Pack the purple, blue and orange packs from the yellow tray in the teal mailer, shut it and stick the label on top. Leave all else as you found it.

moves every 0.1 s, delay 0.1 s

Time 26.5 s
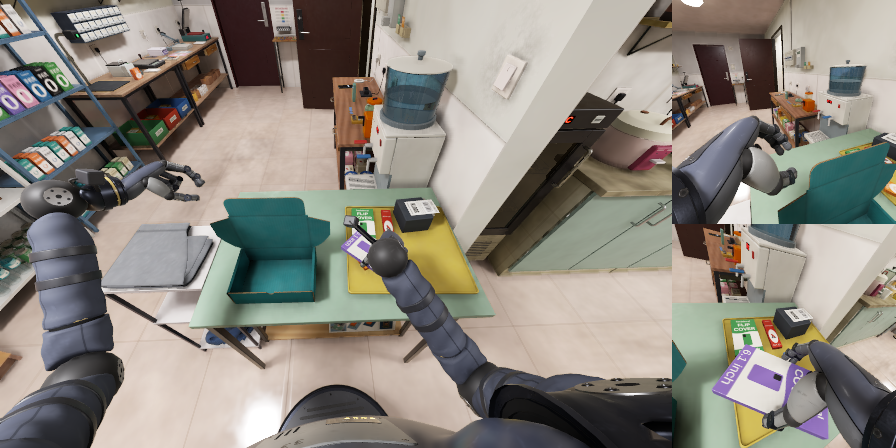C548 R524632340476594523564497577084t515497624i524597625m506597625r490543556l478541551e569631262 L412590358563572528502534406026t515474624i524433625m506432625r490460566l479461560e397612261 E492548

R452497490500483500500 L499500500
R450500492499483501500e481499510
R449501496500484501500e480498512
R450504499500485500500e478497512
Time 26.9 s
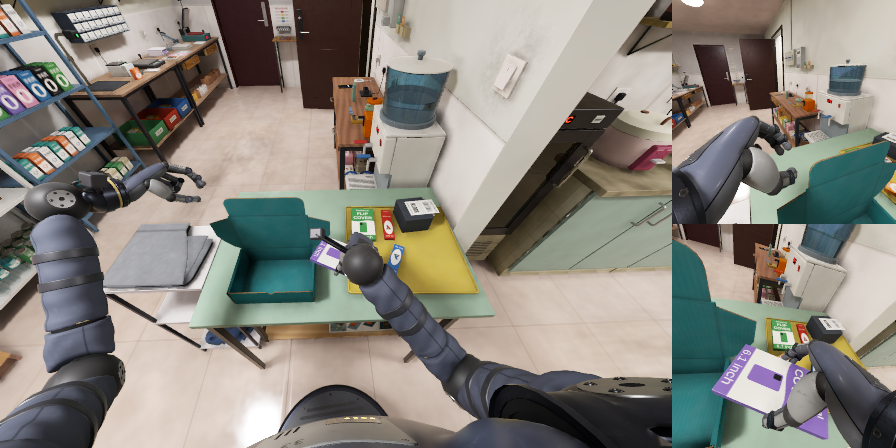C548 R503630335470594516542498591084t515497624i524597625m506597625r490543556l478541551e562631266 L412591358563572528502534406026t515474624i524433625m506432625r490460566l479461560e397612261 E492548

R450506501500486500500e476496512
R449507503500487501500e476495512
R449507503500488501500e475494512
R450507504500488501500e476492515
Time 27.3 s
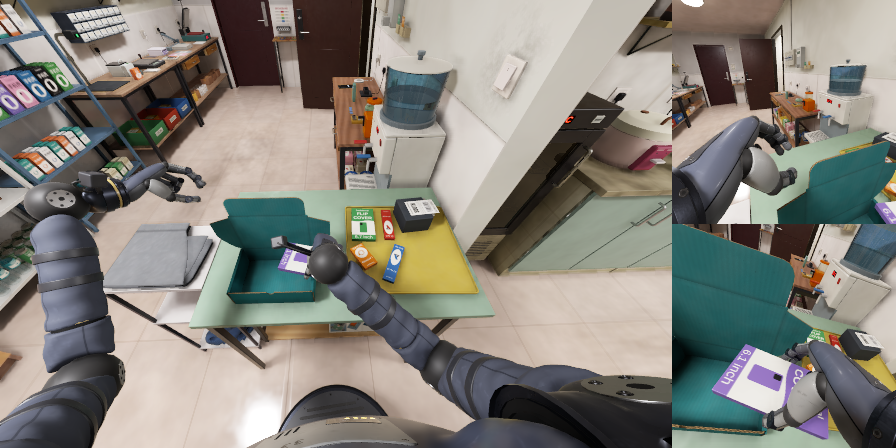C548 R480633335468594509521498598084t515497624i524597625m506597625r490543556l478541551e551629271 L412591358563572528502534406026t515474624i524433625m506432625r490460566l479461560e397612261 E492548

R450507504500488501500e483486526
R456507504500489500500e490482532
R466506504500492500500e493484527
R479503502500495501500e495490517
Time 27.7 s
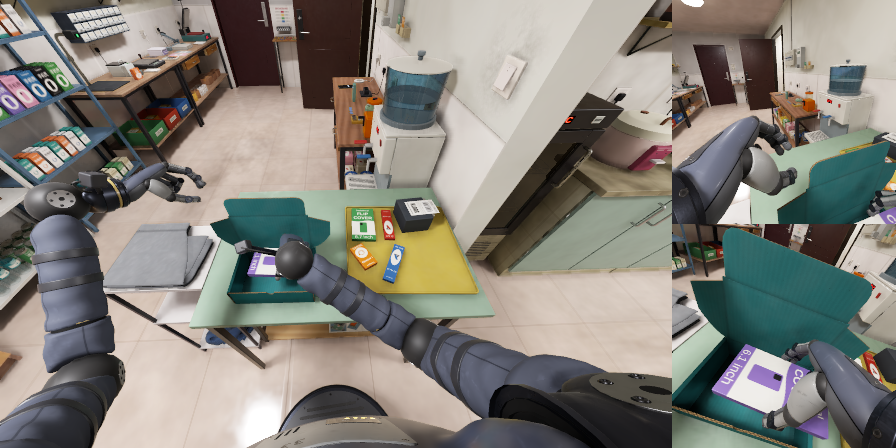C548 R459636336467594503504498600084t515497624i524597625m506597625r490543556l478541551e543624282 L412591358563572528502534406026t515474624i524433625m506432625r490460566l479461560e397612261 E492548

hold
hold
R501500500
hold
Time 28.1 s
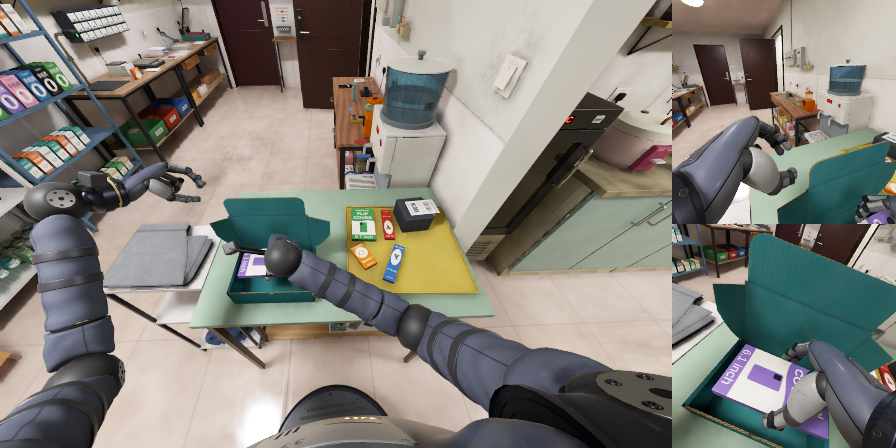C548 R453637337466594502499498600084t515497624i524597625m506597625r490543556l478541551e542621286 L412590358563572528502534406026t515474624i524433625m506432625r490460566l479461560e397612261 E492548

R500506501
R501514502
R501525504
R501535505
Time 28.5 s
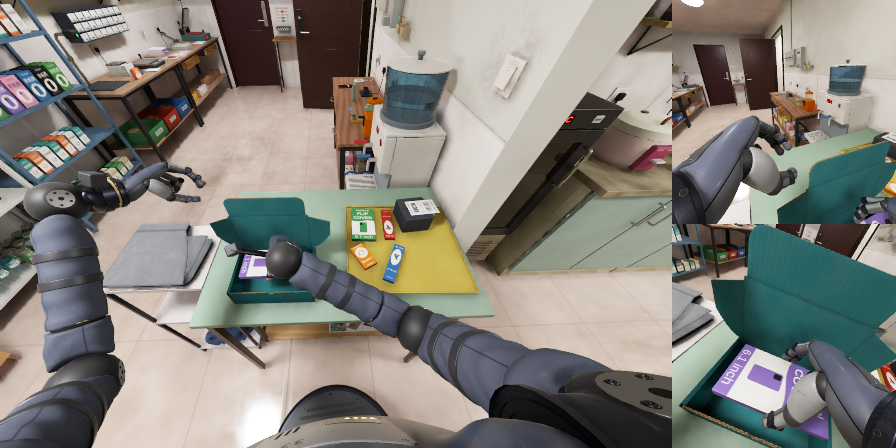C548 R453640337466594502499498600084t515497624i524597625m506597625r490543556l478541551e542622285 L412590358563572528502534406026t515474624i524433625m506432625r490460566l479461560e397612261 E492548

R501540505
R501540505e505504494
R501536504e504502496
R501529503500499501500
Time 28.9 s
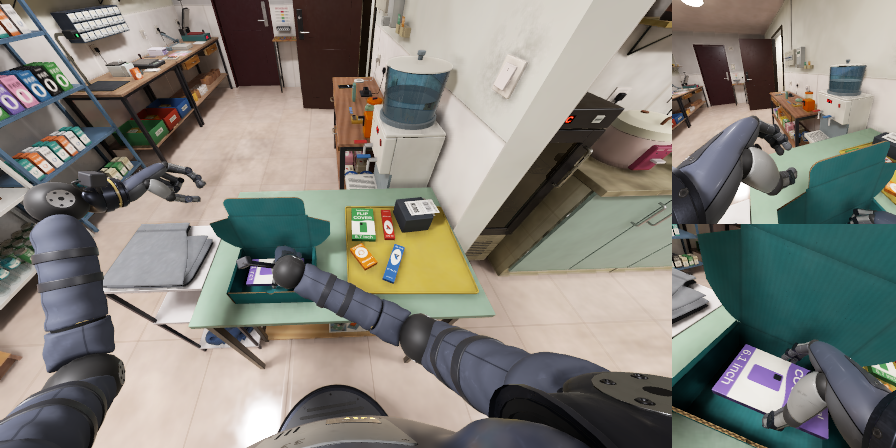C548 R453659340466594502499498600084t515497624i524597625m506597625r490543556l478541551e544624281 L412590358563572528502534406026t515474624i524433625m506432625r490460566l479461560e397612261 E492548

R500520501
R500512500
R500505500
hold
